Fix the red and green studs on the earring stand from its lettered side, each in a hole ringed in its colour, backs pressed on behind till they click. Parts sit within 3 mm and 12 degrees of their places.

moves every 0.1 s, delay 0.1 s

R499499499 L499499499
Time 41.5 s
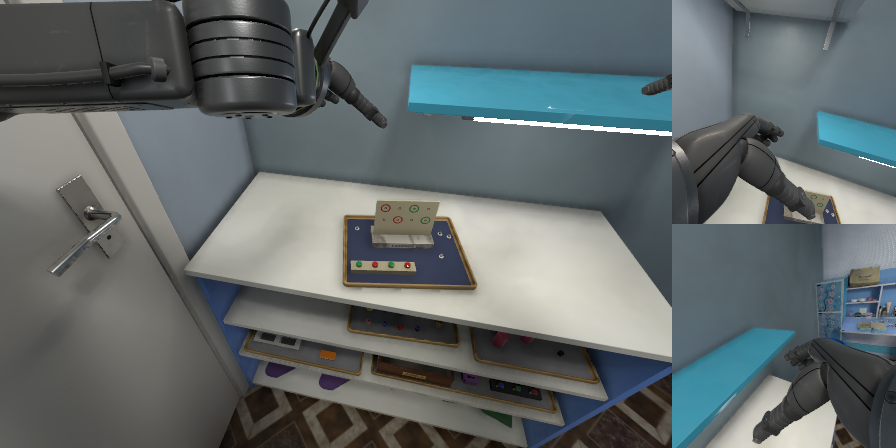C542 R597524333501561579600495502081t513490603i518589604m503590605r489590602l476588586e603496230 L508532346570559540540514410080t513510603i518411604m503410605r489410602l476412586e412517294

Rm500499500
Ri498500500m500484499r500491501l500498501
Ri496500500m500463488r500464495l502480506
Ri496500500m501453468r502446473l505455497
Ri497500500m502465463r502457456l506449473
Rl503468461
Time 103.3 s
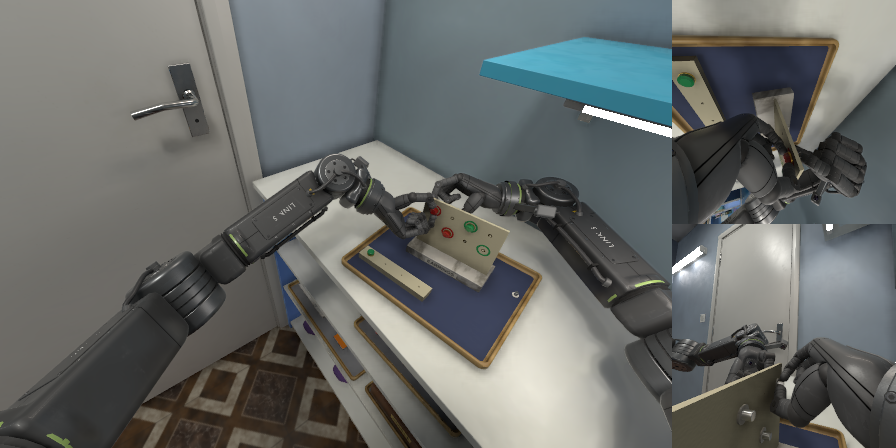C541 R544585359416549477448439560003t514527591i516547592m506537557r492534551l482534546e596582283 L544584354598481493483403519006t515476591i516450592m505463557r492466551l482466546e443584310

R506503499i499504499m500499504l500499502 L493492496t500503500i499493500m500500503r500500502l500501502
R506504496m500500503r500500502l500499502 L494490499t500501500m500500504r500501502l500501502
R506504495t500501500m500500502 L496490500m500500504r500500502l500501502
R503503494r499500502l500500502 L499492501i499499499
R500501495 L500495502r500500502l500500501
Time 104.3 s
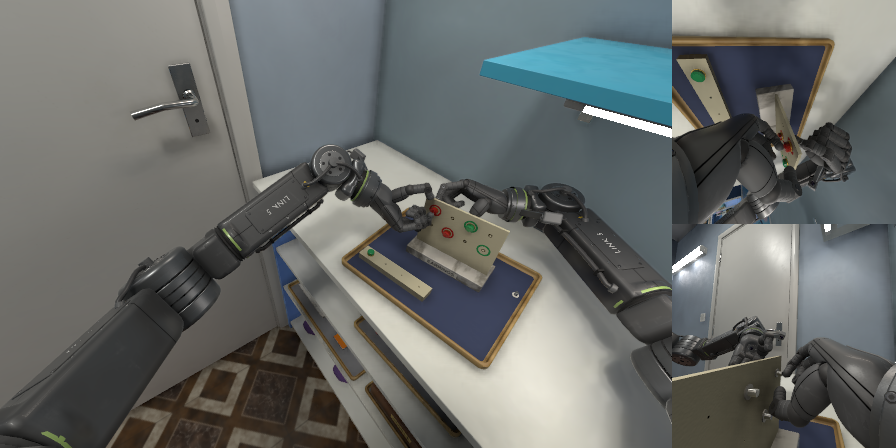C541 R547588357416549478449440561007t514525591i515553590m506536562r491534555l482533550e597583281 L542580354598482493483403519014t514480591i514442590m505463562r492466555l482467550e442582311

R494500495
hold
Li500501502
Ri500499503 L502499501
R495499496 L501499501i500501503
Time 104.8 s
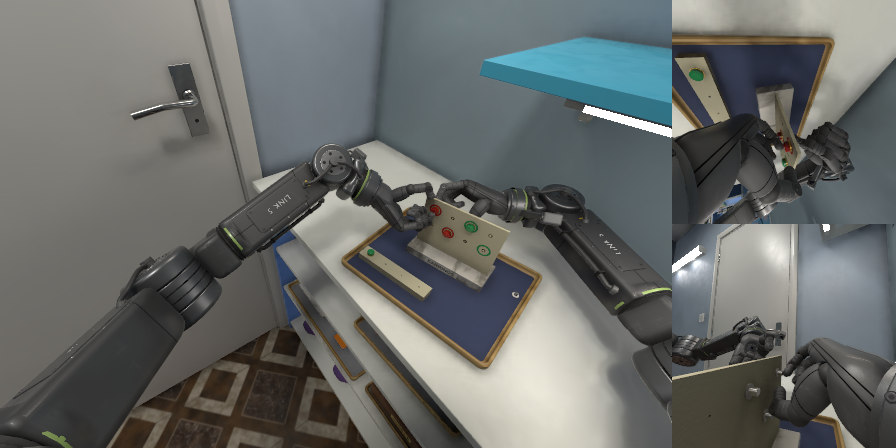C541 R547588357416549478449440561007t514526591i515554590m506536562r491534555l482533550e598584281 L542580354598482493483404520014t514480591i514442591m505463562r492466555l482467550e442582311

R498499499 L498500498
R501498502i500499503 L494500495
R504498503504502500500 L492501493498498500500
R506499502508505500500 L490502494495497501500i500500499
R508501499512508498500i500500499 L489503495490495502500
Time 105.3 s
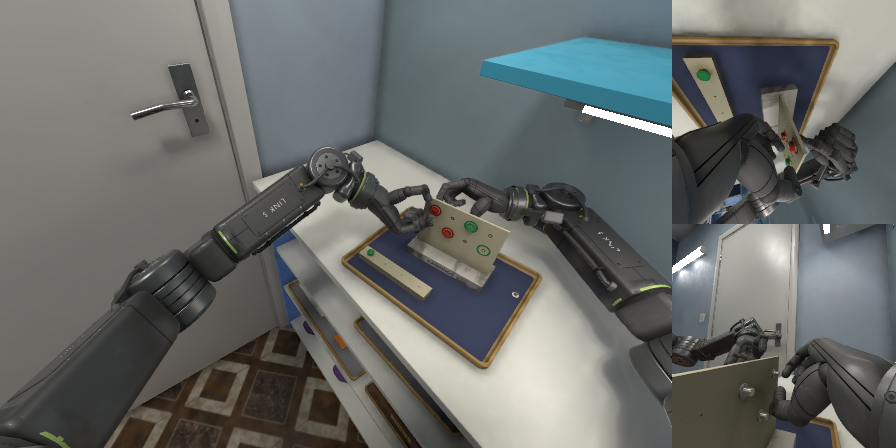C541 R548587359415549480450438560007t514525591i515553594m506536562r491534555l482533550e597583282 L541581353598481494483404521014t514480591i514442593m505463562r492466555l482467550e440583310

R509501496516510497500i500500498 L488504496487493503500
R510502493518510495500 L488505496484492503500
R510501491519510494500 L489505496483492503500i500500499
R511499488519509492500 L490505497483491503500
R513498487519508491500 L490505498483491503500
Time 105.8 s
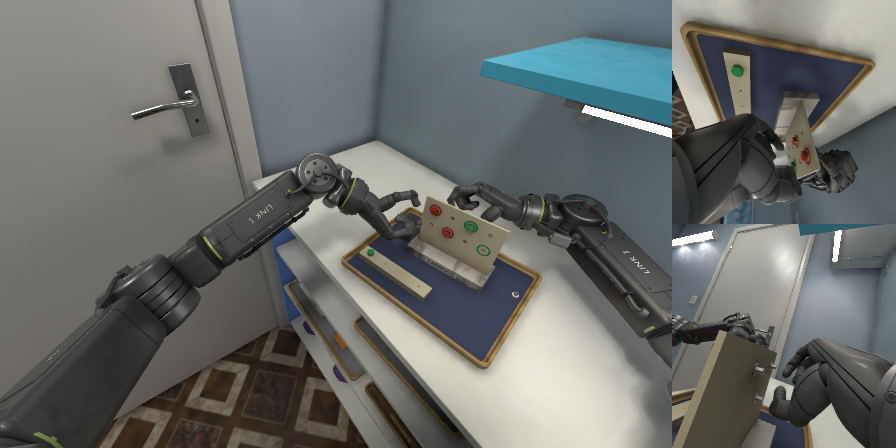C541 R552589357418557506453427550006t514526591i515553592m506536562r491534555l482533550e603586273 L536583352599486509484410540014t514479591i514443592m505463562r492466555l482467550e435585309

R516496485519507489500 L491505498483491503500
R517495484518506488500 L491506498483491503500
R518493483517505487500 L491506498483491504500
R519492483517504486500 L491506497483492504500
R520492482517502485500 L491505498483491503500
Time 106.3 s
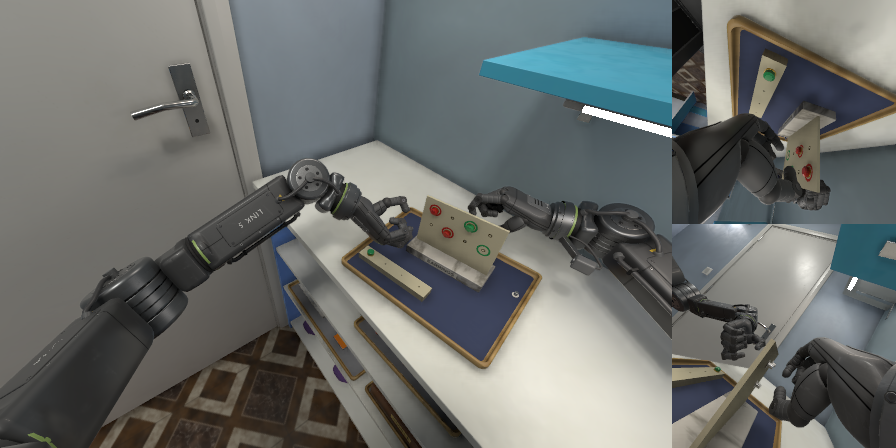C541 R561587352431565532444425534006t514526591i515553592m506536562r491534555l482533550e612585261 L532586352597497526481423560014t514479591i514443591m505463562r492466555l482467550e430585308

R521493482516501484500 L491505498482491503500
R520494483516500484500 L491505498482491503500
R519496483516499484500 L491505498482491503500
R518498484516498484500 L491505498483491504500
R517499485515497484500 L491506498483491504500
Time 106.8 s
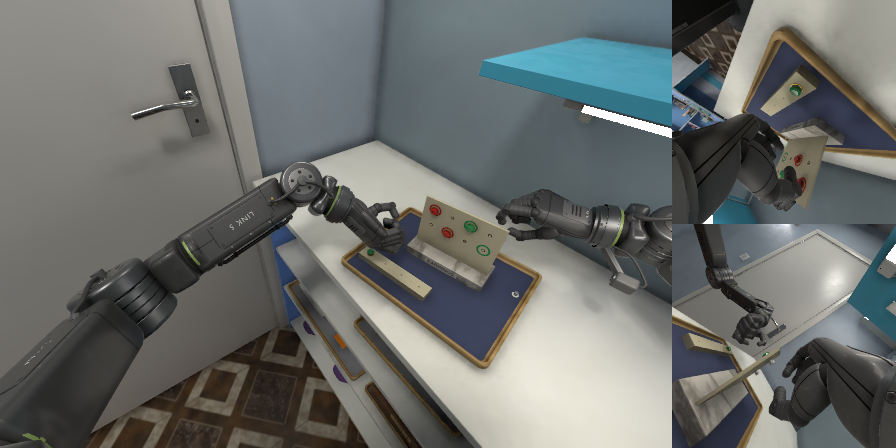C541 R571585345449570550426434516006t514526591i515553592m506536562r491534555l482533550e619580250 L528589352592511539475441577014t514479591i514443591m505463562r492466555l482467550e427585308

R516502486515496484500 L491506498482490504500
R514504486515495484500 L491505498482490503500
R512506487514494483500e503497489 L491505498482490503500
R510508488514493483500e503497490 L491505499483491503500
R507509489514493483500e503496490 L491506499483491503500
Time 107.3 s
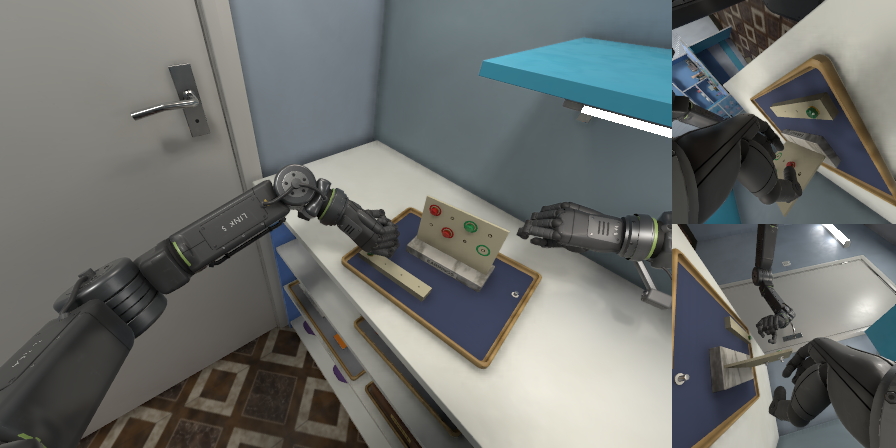C541 R578587339463568563411454497006t514526591i515553592m506536562r491534555l482533550e622576242 L524593352584528547465462586014t514479591i514443591m505463562r492466555l482467550e424584307

R505511489513492484500e503496491 L491505499483491503500
R503513489513492484500e502497492 L492505498483490504500
R501514490513492483500 L492505498483490504500
R499515490513492483500 L492505498483491503500
R498516490513491483500 L491505499483491503500
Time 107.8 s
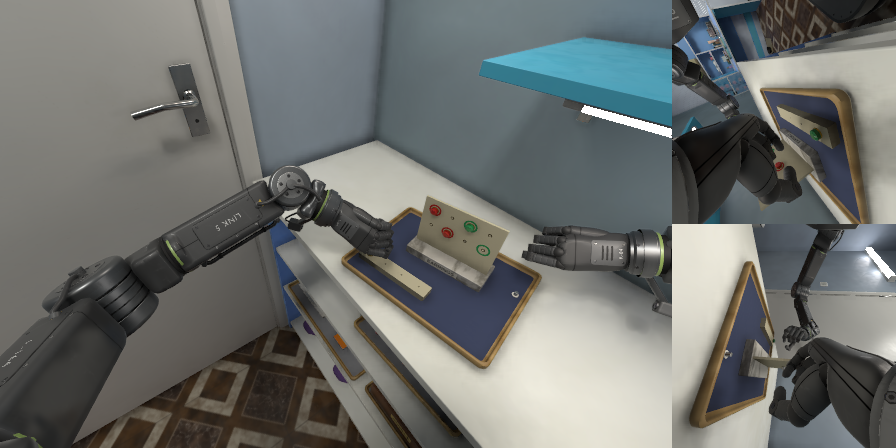C541 R581592335471562573404481478006t514526591i515553592m506536562r491534555l482533550e623574238 L520596352574546549453483587014t514479591i514443591m505463562r492466555l482467550e421583307

R498516491512491484500 L491505499483491503500
R498516491512491484500 L492505499484491503500
R498514492510493486500 L493504499486492503500
R498511494508494489500 L495503499489494502500
R499506496505496494500 L496502499494496501500
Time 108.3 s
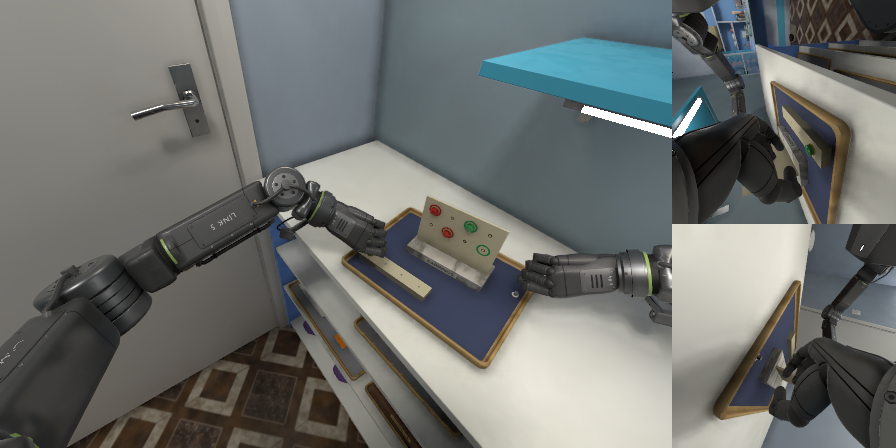C541 R581602332475554580407509464006t514526591i515553592m506536562r491534555l482533550e626574234 L518601351565561546441502581014t514479591i514443591m505463562r492466555l482467550e421584305

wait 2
L499499499500500500500
hold
R499500499500501499500
R499502498500503498500 L500504499
R499505498501506497500 L500509499
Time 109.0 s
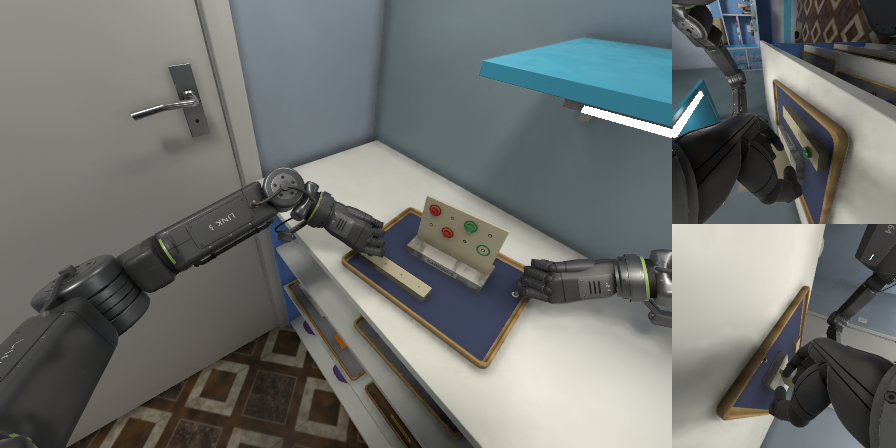C541 R581603331475552581408514462006t514526591i515553592m506536562r491534555l482533550e626574234 L517602351564563545439505579014t514479591i514443591m505463562r492466555l482467550e420584305

R500508498501508496500 L499512499
R499509498502509496500 L499512499
R499508498502507496500 L499510499
R499508497501505497500 L499508499
R500507498 L499506499
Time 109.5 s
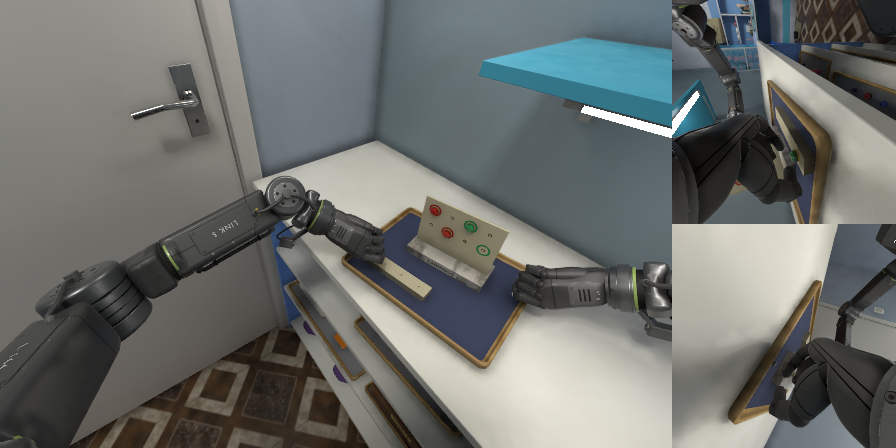C541 R582606331487552584406520473006t514526591i515553592m506536562r491534555l482533550e627569231 L517607351564563545439505579014t514479591i514443591m505463562r492466555l482467550e421586304

R500506499 L499504499t500497500i500502500
R499505499 L499502499t500495500i500505500
R499503499
L499500499t500497500i500505500
R499500499 Lt500498500i500505500
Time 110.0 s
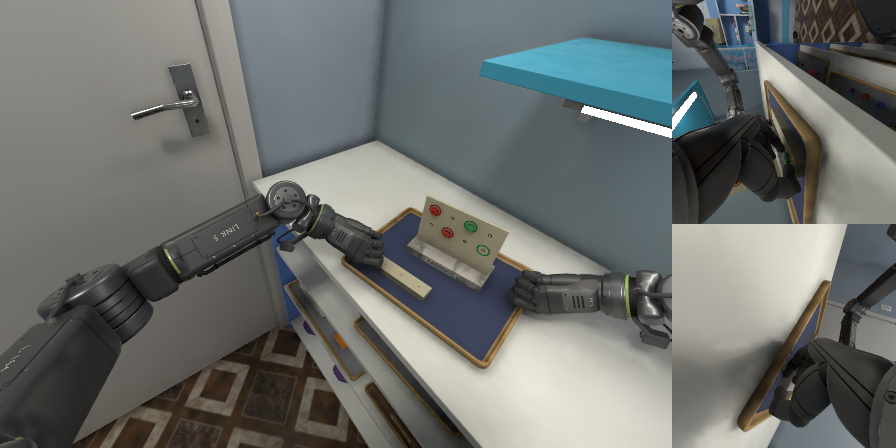C541 R582609331489552585405521475006t514526591i515553592m506536562r491534555l482533550e627570231 L517609351564563545439504579008t514476591i515446591m505463562r492466555l482467550e421587304

R496500498 Lt500498500i500505500
R492500498i500501500 Lt500498500i500505500
R488500497 Lt500500499i500501499
R484500497 Lt501498498i501503498m500500498r499500498l501500499
R479500496 Lt501499498i501501498m500500497l501500498
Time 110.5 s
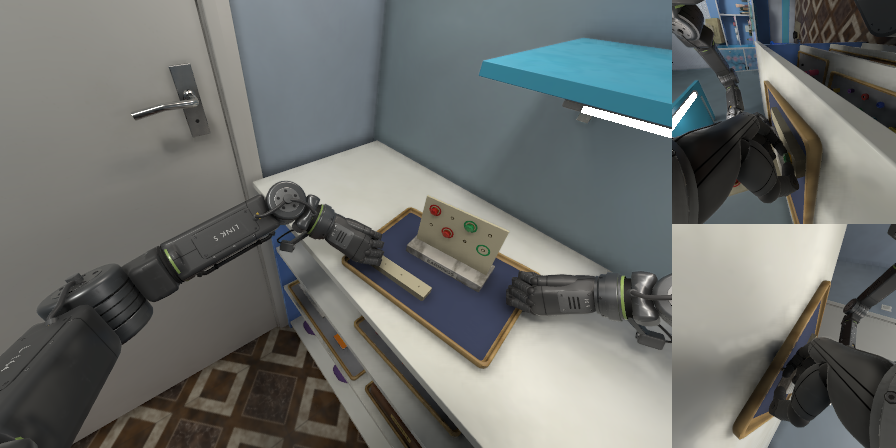C541 R580610331489552585405521475006t514526591i515553591m506536562r491534555l482533550e627570231 L517609351564563545439504579005t514474591i515451592m505463562r492466555l482467550e421587304

R475500495 Lt501497499i501503499r500500497
R473500495 L499497499t500498500m500500497l500500498
R473499494i499502502 L499495499
R475500495 L500492499i500502499r500499499l500499499
R479500495i499503502 L500490499
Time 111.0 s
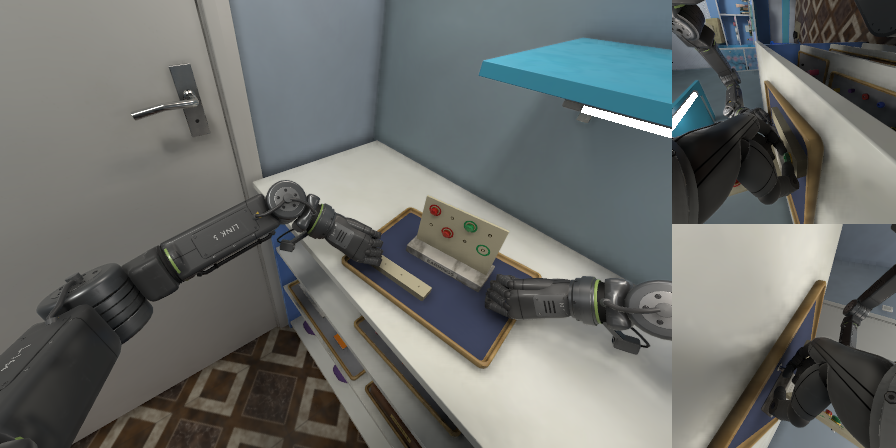C541 R569610329489552585405521475006t514526591i515552591m506536562r491534555l482533550e627573233 L517608351564563545439505579004t514474590i516451591m505463558r492466552l482467547e421587304

R483500496 L499488499
R487499497 L499486500
R491493498498499501500 L499486500
R494488498495499503500i500502500 L499488499
R493486497490499507500i500500499 L499492499t501497499i500503499r500500499l500500499
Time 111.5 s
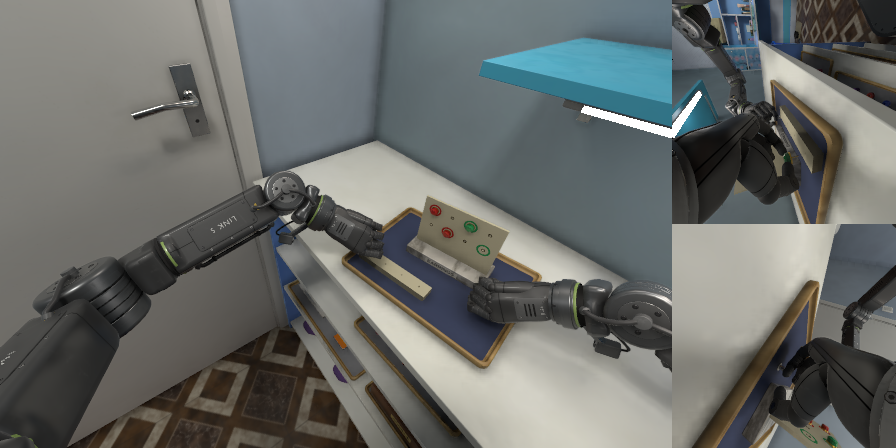C541 R562609327489553584405520475007t514526591i514555593m506536562r491534555l482533550e626575235 L517603351564563545439504579004t514474590i516451591m505463558r492466552l482466547e420584305

R491489497486498510500i500499499
R490493497486498510500
R492495497488498509500i500499500
R495497498492499506500i500499500
hold
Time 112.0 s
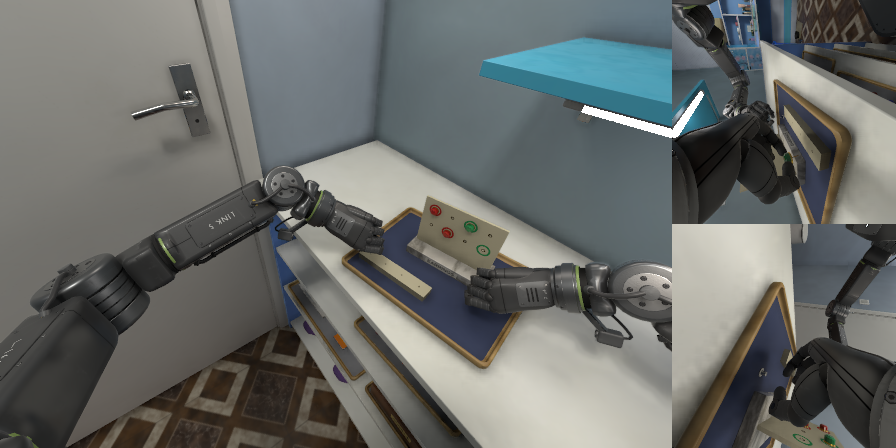C541 R559605326479565573405503470007t514525591i515554592m506536562r491534555l482533550e625578238 L517601351564563545439505579004t515474590i515451592m506463558r492466551l482466546e420584305

hold
R499499499
hold
R499500499
R500504499498497501500
R500509499496494502500
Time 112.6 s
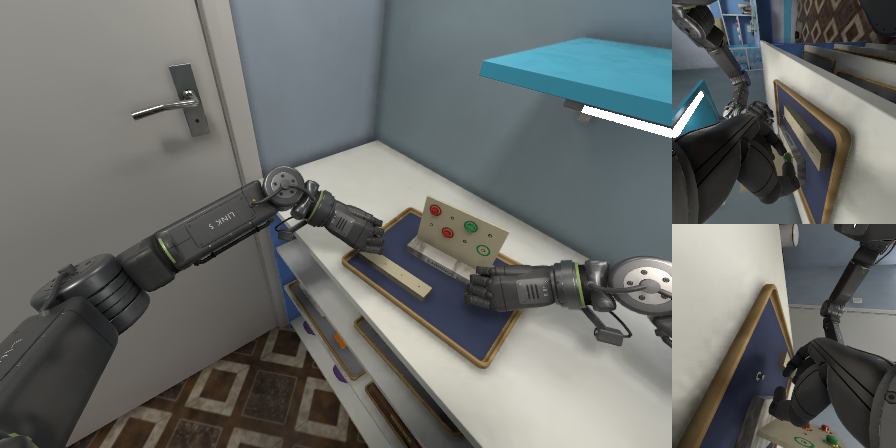C541 R558605326477567570405499470007t514525591i515554592m506536562r491534555l482533550e624579239 L517601351564563545439505579004t515474590i515451592m506463558r492466551l482466546e420584305

R500512500495493502500
R499512500496494502500
R499510499
R499508499
R500506499
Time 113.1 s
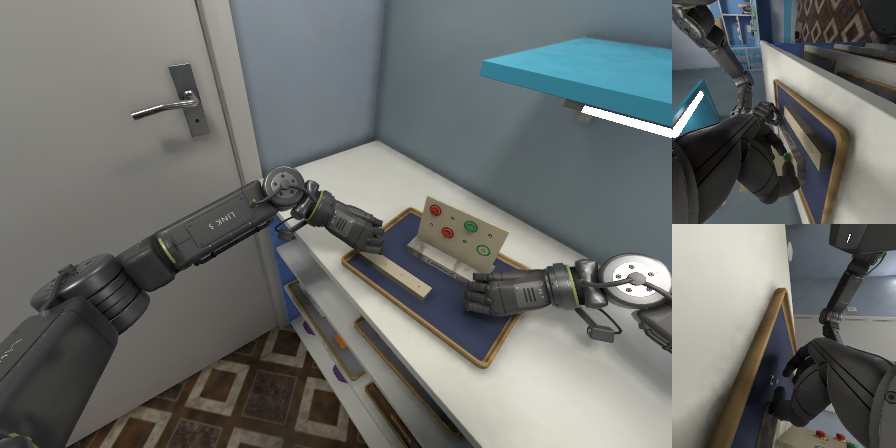C541 R558610326469570564408495462007t514525591i515554592m506536562r491534555l482533550e623583241 L517601351564563545439505579004t515474590i515451592m506463558r492466551l482466546e420584305

R500505499
hold
hold
hold
Rt501504500i501495500
hold
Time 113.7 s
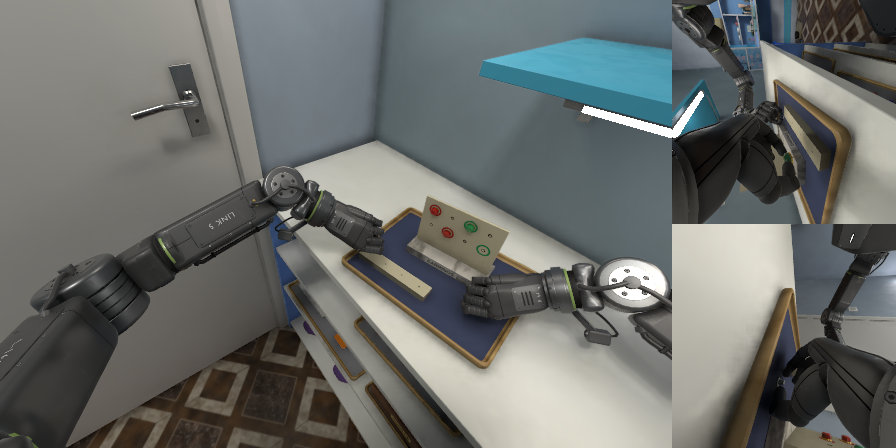C541 R558612326470570564408495462007t514526591i515553592m506536562r491534555l482533550e622584241 L517601351564563545439505579004t515474590i515451592m506463558r492466551l482466546e420584305

Ri501495500
Rt500503500i500495500
Ri500495500
Rt500503499i500495499
Rt501500499i501498499
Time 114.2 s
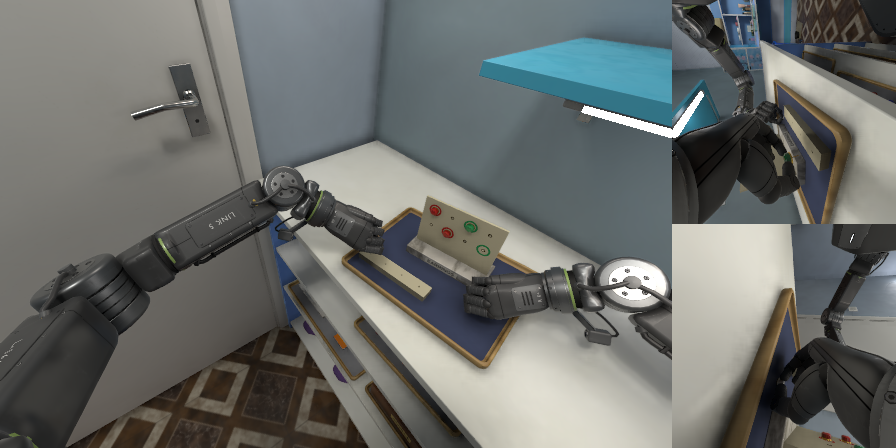C541 R558612326470570564408495462000t514529591i515546593m506536562r491534555l482533550e622584241 L517601351564563545439505579004t515474590i515451592m506463558r492466551l482466546e420584305

Rt501503497i501496497m500500498r500500498l500500498
R499499500t501502498i501497498m500500497
R499497499t500504498r500500498l501500498
R499494499t500504499m500500497r500500498l501500498
R500491499i500497498r500500498
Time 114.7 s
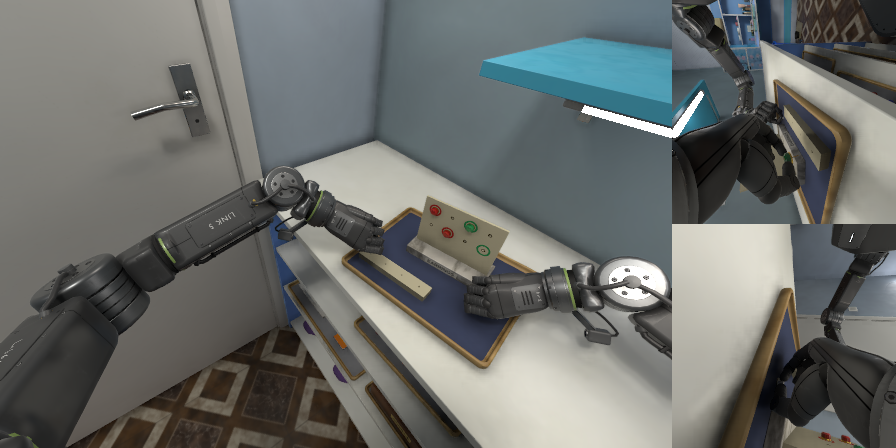C541 R558612326470570564408495462000t515529590i516546592m506536560r492534553l482533548e622584241 L517601351564563545439505579004t515474590i515451592m506463558r492466551l482466546e420584305

R500489499
R499487499
R499487499 Lt499497499
R499489499
R499492500
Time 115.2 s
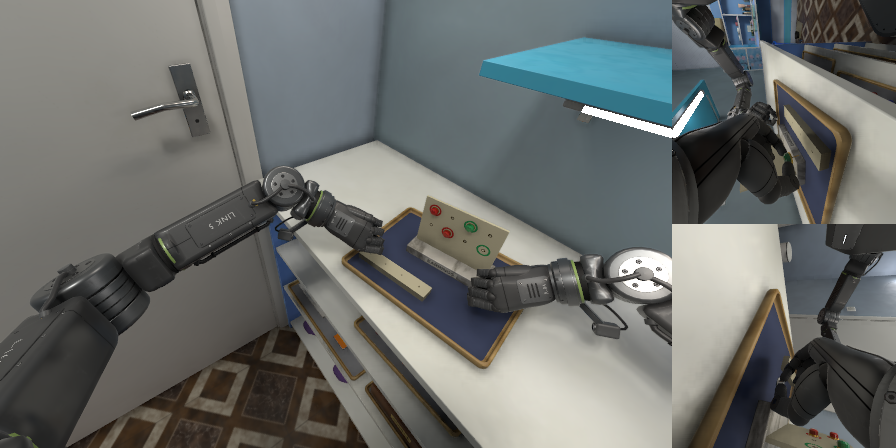C541 R558607326470570564408495462000t514529591i515546592m506536558r492534552l482533547e623582242 L517601351564563545439505579004t514474590i515451592m506463558r492466551l482466546e420584305

R499495500
hold
hold
hold
R502499498497501502500 L502499498503502501500
R505498498495502504500 L505498496507505501500
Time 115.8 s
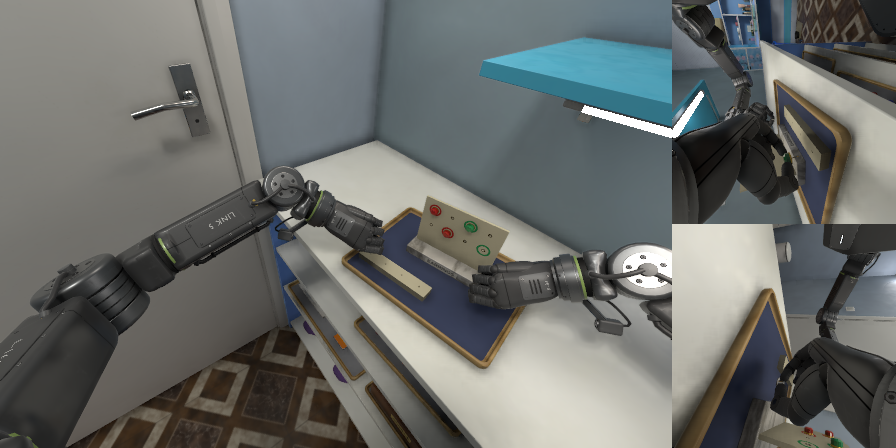C541 R558605326470570564408494462000t514529591i515546592m506536558r492534552l482533547e623582242 L517601351564563545440504580004t514474590i515451592m506463558r492466551l482466546e420584305

R508498498491503507500 L509497494511509502500
R511498498489505509500 L511497493514512502500
R512498499487506511500 L513497493516513502500
R513498499487506511500 L513497493517513502500
R512497499487505511500 L513497493518513503500
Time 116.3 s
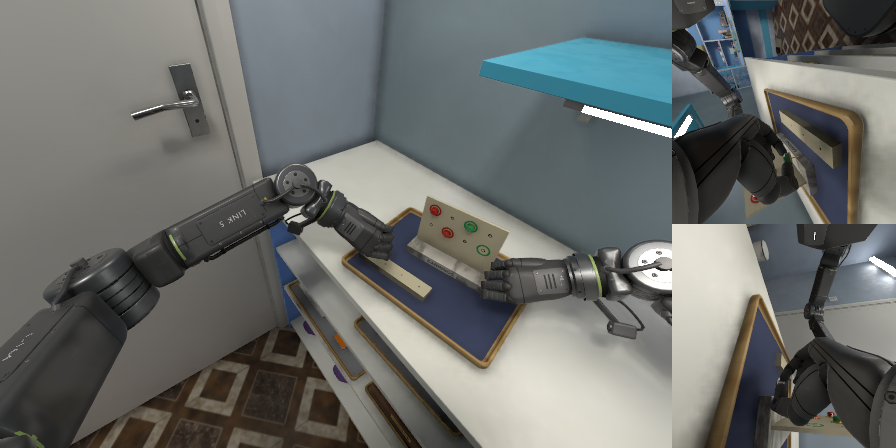C541 R562605325464576555407477471000t514529591i515546592m506536558r492534552l482533547e623581241 L522600348569556546453487587004t514474590i515451592m506463558r492466551l482466546e423583306

R512497499487505510500 L513497492518514503500
R512498500487506510500 L513497492517514502500
R512498501487506511500 L513497492517514502500
R512498502486506511500 L512498493517513502500
R512498503486506511500 L512498493517513503500
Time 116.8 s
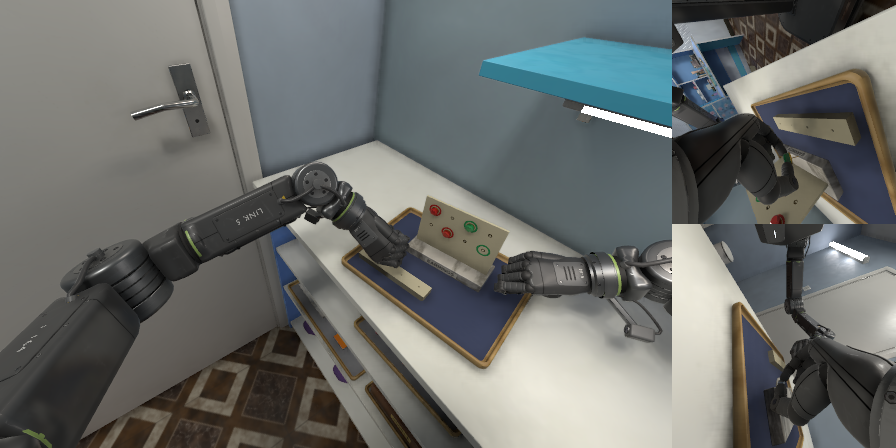C541 R568604325455579542411457486000t514529591i515546592m506536558r492534552l482533547e623581240 L529599345577546544473461588004t514474590i515451592m506463558r492466551l482466546e428581309

R511498504487506510500 L513498493517513503500
R510498505487506510500 L513497493517513503500
R509499506487506509500 L513498493517514502500
R508499507487506509500 L512498493517514502500
R507499507487507509500 L512498493517513502500
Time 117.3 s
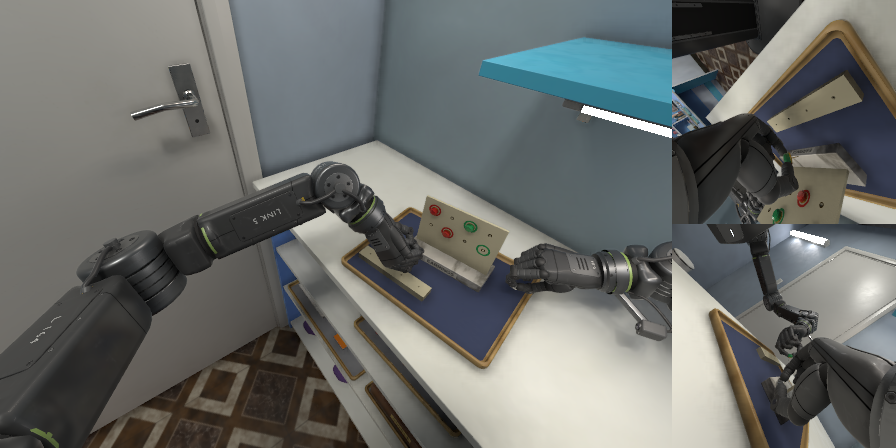C541 R572602327446579530419442505000t514529591i515546592m506536558r492534552l482533547e620581242 L534596343584538538493437578004t514474590i515451592m506463558r492466551l482466546e432576312

R506499508487507509500 L513498493517513502500
R504498509486506509500 L513498493517513503500
R503499509486506509500 L513498493517514503500
R501498510486506508500 L513498493517514502500
R499498510487506507500 L513499493518513502500
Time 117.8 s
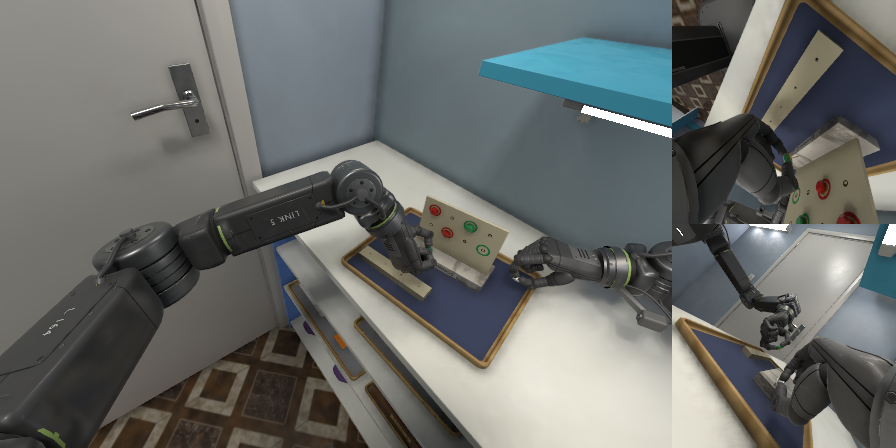C541 R574601331437575519429434526000t514529591i515546592m506536558r492534552l482533547e619583245 L541595340590533529511419558004t514474590i515451592m506463558r492466551l482466546e437573314

R497498510487505507500 L513499493517513502500
R495497511487504507500 L513499494517513503500
R494497511486503506500 L513498494517514503500
R494496512486502505500 L513498494517514502500
R492495512486501504500 L512499493517513502500
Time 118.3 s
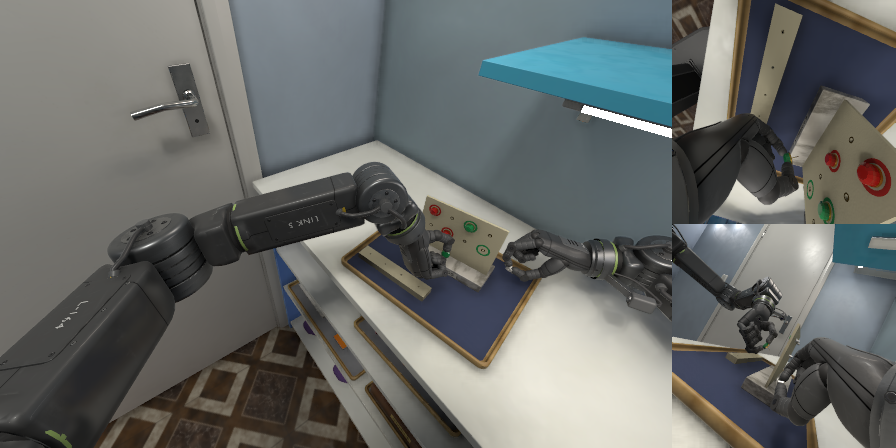C541 R573600336430571508439435545000t514529591i515546592m506536558r492534552l482533547e617584250 L547595337594530518524408530004t514474590i515451592m506463558r492466551l482466546e442570315

R491493512486500504500 L513499493517513502500
R490492512486499504500 L513499494518513503500
R490492512486498504500 L513499495517513503500
R489491512486497503500 L513499495517513503500
R488491511487496502500 L513499496516513502500t501497499
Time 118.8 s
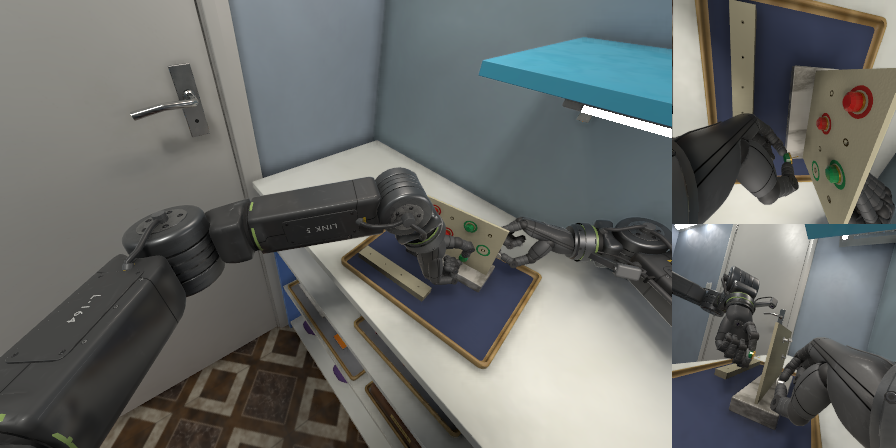C541 R569598342425566491442443558000t514529591i515546592m506536558r492534552l482533547e613584259 L554595334595531506531405499004t514474590i515451592m506463558r492466551l482466546e447567315

R488491508489495502500 L513499498514511502500
R489493504491495501500 L511499501511509501500
R493495501 L507499501507505501500
R496497499498499500500t500503499i501496498r500501499l500501499
L500499499
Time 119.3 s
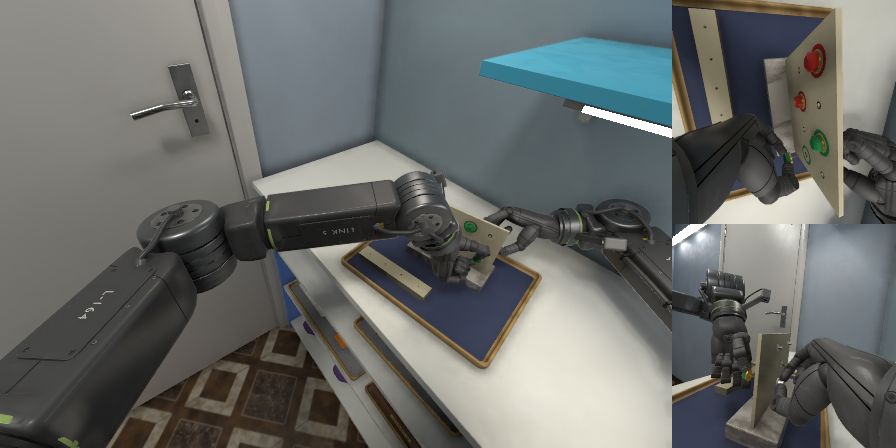C541 R565595344425562477439450562000t514529591i515546592m506536558r492534552l482533547e609583268 L559595334595533498531408478004t514474590i515451592m506463558r492466551l482466546e452565315

R499499499
hold
hold
R498499499 L499499501501501499500
R497499499499500501500e500496502 L500498502502501498500
R496499499e501495502 L501498502
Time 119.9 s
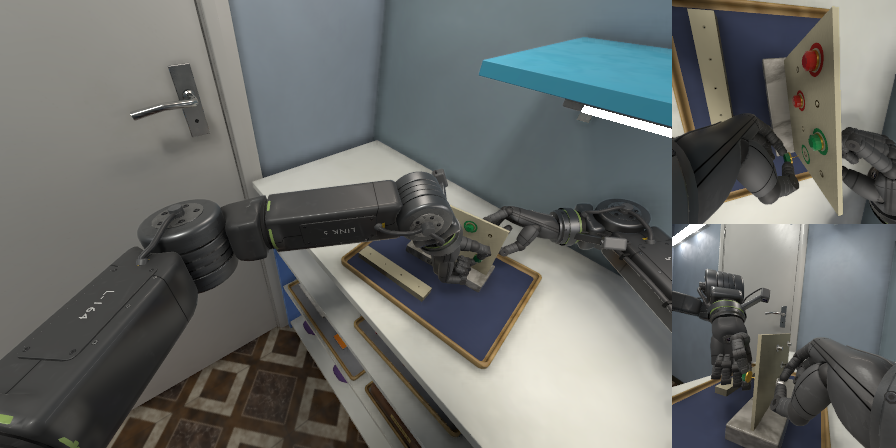C541 R565595344425562477440450562000t514529591i516546592m506536558r492535551l482534546e609583268 L559595334595533498531408477004t514474590i515451592m506463558r492466551l482466546e452565315

R497499498e502495501 L501499502
L502499502
R498499497 L502499502
L502499502
R497499497 L502499503
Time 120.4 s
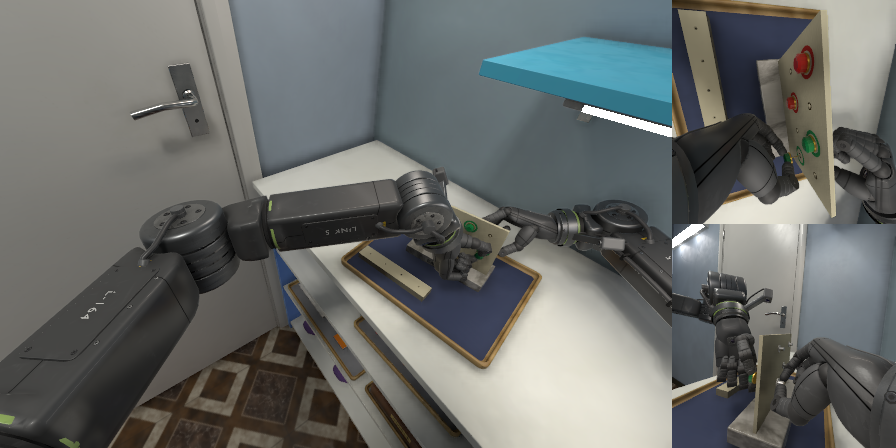C541 R564594344424561476440450563000t514529591i516546592m506536558r492535551l482534546e610581267 L560594335595531498530408476004t514474590i515451592m506463558r492466551l482466546e453565315

L503499504
R497499497 L503499504
R497499497 L502499503
R496499496 L501499501
R496499496 L500499500
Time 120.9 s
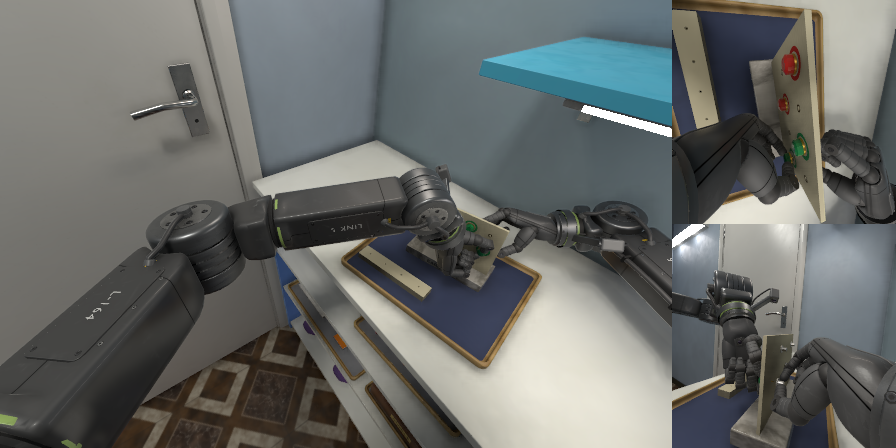C541 R563594343424561476440450563000t514529591i516546592m506536558r492535551l482534546e611581267 L562594337595531498530408476004t514474590i515451592m506463558r492466551l482466546e455565315

R496499497
hold
hold
hold
hold
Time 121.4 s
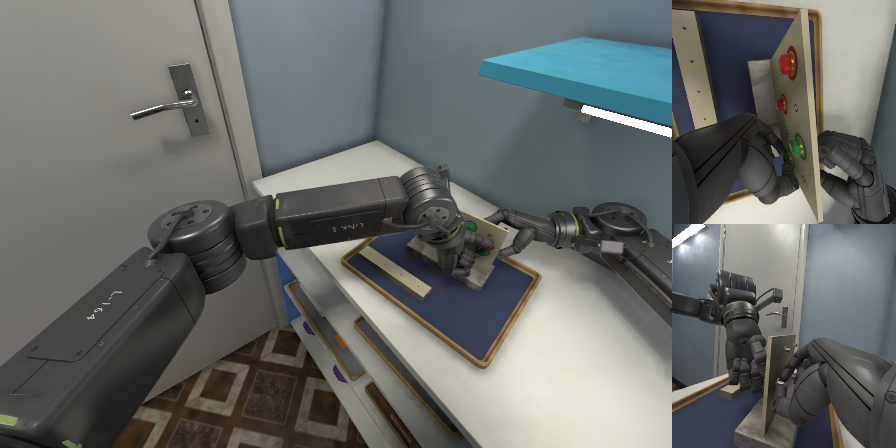C541 R562594342424561476440450563000t514528591i516546592m506536558r492535551l482534546e611581266 L562594338595531498530408476004t514474590i515451592m506463558r492466551l482466546e455565315

hold
hold
L499499500
Rt501505498i501496498m500500499
Rm500501498r500500499
Rt501504498l500500499
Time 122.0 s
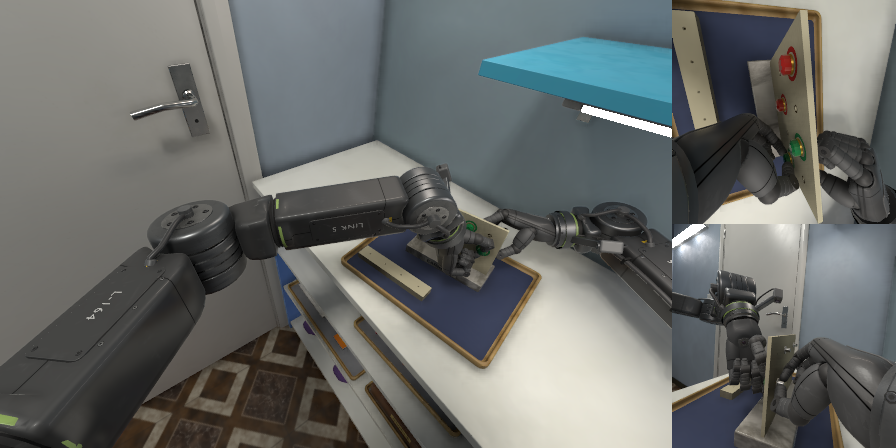C541 R562594342424561476440450563000t514528591i516546592m506536558r492535551l482534546e611581266 L562594338595531498530408476004t514474590i515451592m506463558r492466551l482466546e455565315

Ri500497498
Rm500500501
Rt500502499i500498499m500500501 Lt500499500i500502499
Rt499500500i501500500m500499500l500500501 Lt499500500i500501500
Rt500499500i500501500m500500499 Lt500501500i500499500
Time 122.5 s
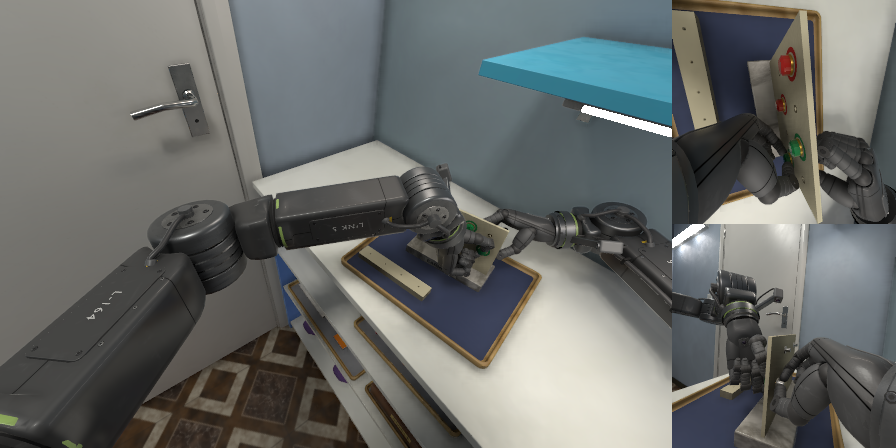C541 R562594342424561476440450563001t515528591i516545592m506537557r492535550l482534545e611581266 L562594338595531498530408476004t514474591i515451592m506463558r492466551l482466546e455565315

Rt500498500i500502500 Lt500502500i500498500
R500499499t500497500i500503500 L498499498t501503500i500497500
R501499500t500496500i500506500m500500501r500500501 L496498496t500503500i499497500
R504500501t500498500i499506500m500499504r500499502l500500501 L496496494t500504500i499493500m500500502r500500502l500500501
R506502500t500500499m500500505r500498503 L497493493t500502500m500500503r500501502
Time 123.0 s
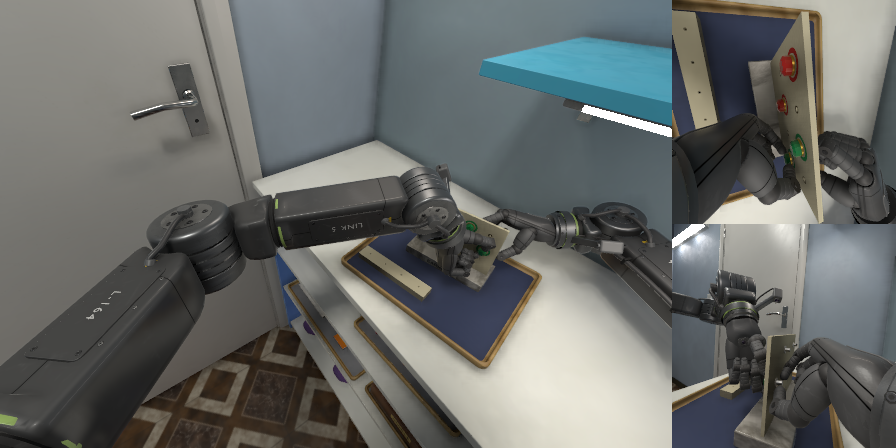C541 R562594342424561476440450563005t514525591i516549592m506537556r492535550l482534546e611581266 L561594337595531498530408476009t514478591i515448592m505463558r492466551l482466546e455565315

R507503497i499502500l500500501 L499491493m500500503r500501503l500500501
R507503494m499500503r500500502l500500501 L500490494m500500503r500500502l500500501
R505502494r500501503l501499503 L501491496r500500502l500500501
R501501495 L502494499r500500502l501501503
R498501496l500500501 L502497501
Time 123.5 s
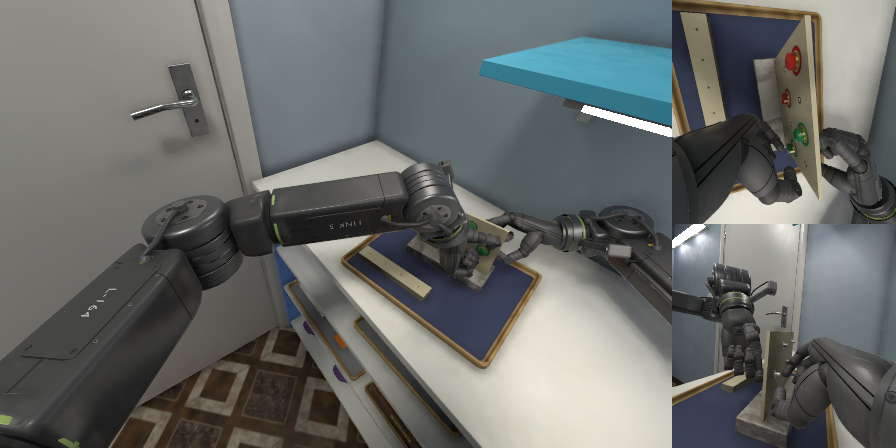C541 R566596341424561476440450563007t514525590i515553592m505537562r492533554l482534548e611581265 L561591335595531498530408476014t514480591i514443592m505463562r492466554l482466547e454563315

R497500496l500500501 L502498501
R496500496 L502499501
R495500496 L503499502i500499500
R494501496i499501501 L503499502
Li500499501
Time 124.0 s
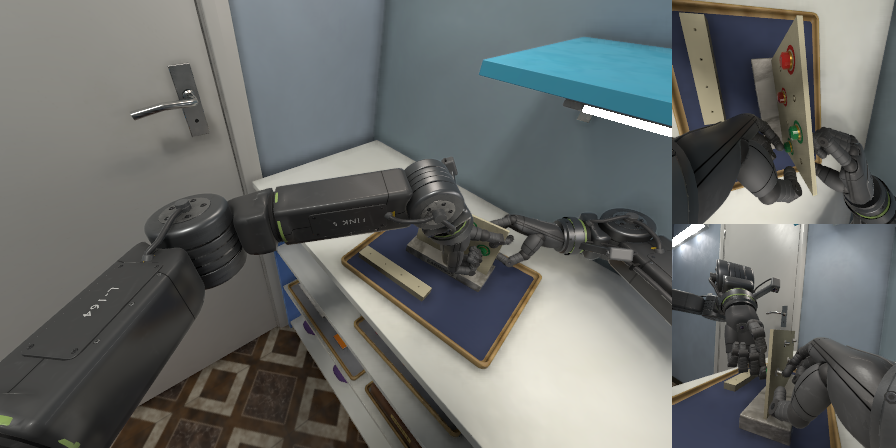C541 R565596340424561477441450563007t514525590i515553591m505536562r492534556l482533550e612581264 L562590335595532498530408476014t514480591i514443591m505463562r492467556l483467550e455563315

R495500496
Li500499503
Ri499501503 L502499502
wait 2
R498499500i499502503 L498499498
R502498503 L493499495i500499504
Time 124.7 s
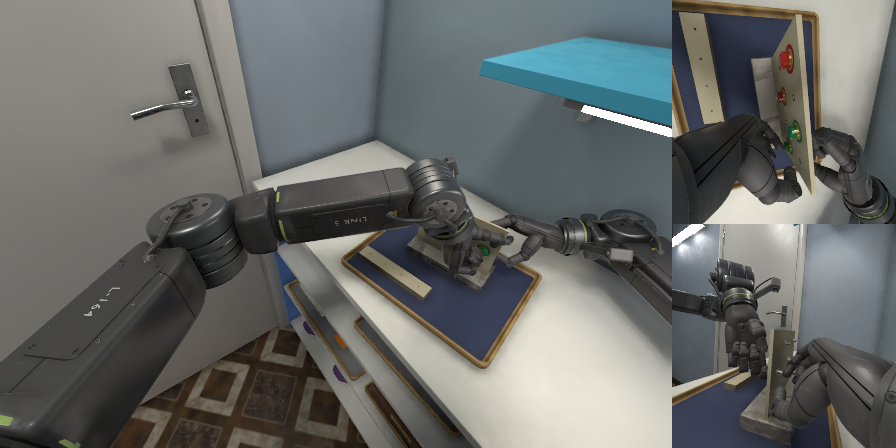C541 R566596340424561477441450563007t514525590i515553590m505536562r492534556l482533550e612581264 L562590336595532498530408476014t514480591i514442590m505463562r492467556l483467550e456563315

R504497503501503500500i499502503 L489498492
R506496500502508501500i500500501 L487497491i500501500
R507494493502514503500i500499498 L486493489i500501498
R509492486502518504500 L487489487
R516487480501520503500 L486486485
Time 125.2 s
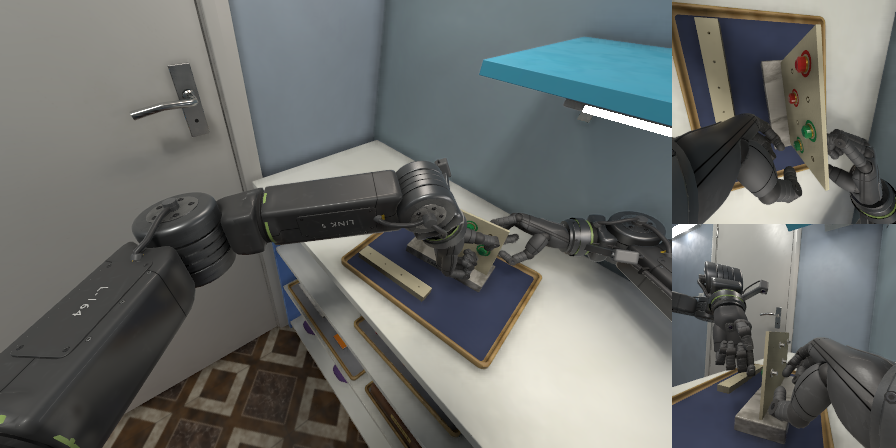C541 R568595341422560484447448567008t514525590i514554593m505536562r492534556l482533550e614581260 L558589333595531498530408476014t514480591i514442593m505463562r492467556l483467550e451563315

R522481477500519501500 L486485483
R528474479499516499500 L486484483
R531471483498513498500 L488484484
R528473488498509497500 L490487487
R523479492498506498500 L493490490
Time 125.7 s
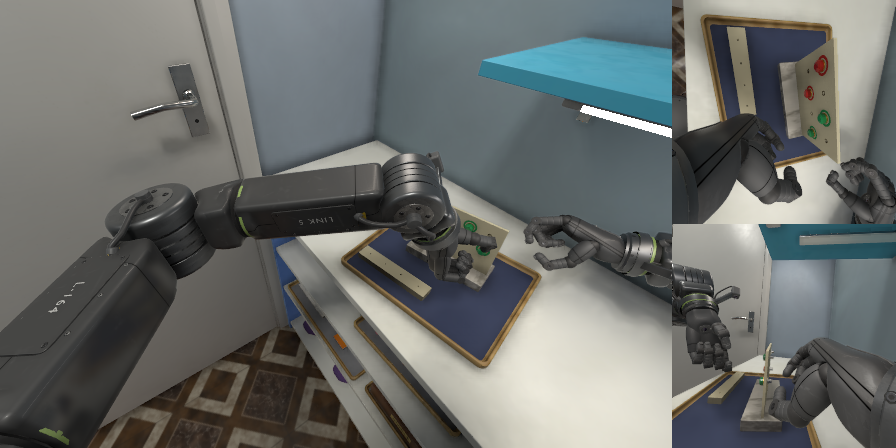C541 R578587333420559506468448579007t514525590i515554592m505536562r492534556l482533550e624570240 L553583326595531498530408475014t514480591i514442592m505463562r492467556l483467550e445560316

R513487496 L495494494
L497497497
hold
R499499499
hold
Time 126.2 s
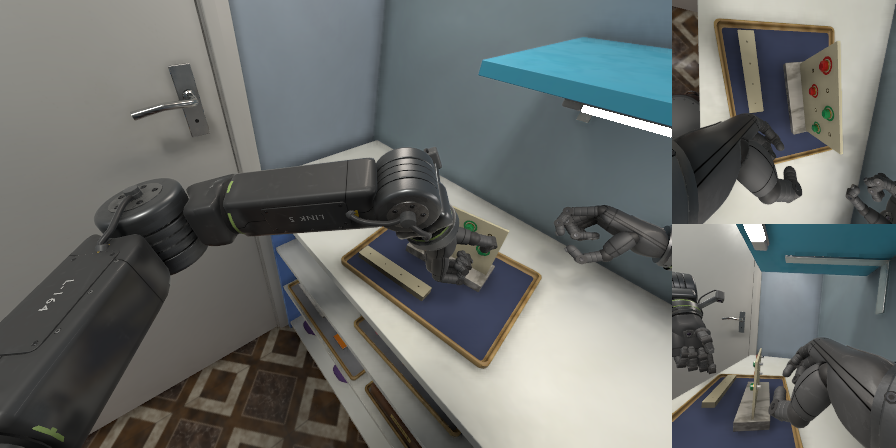C541 R584581332421561509471450582007t514525590i515554592m505536562r492534556l482533550e625565236 L551580324595531498530408476014t514480591i514442592m505463562r492467556l483467550e444558316

hold
hold
hold
hold
hold
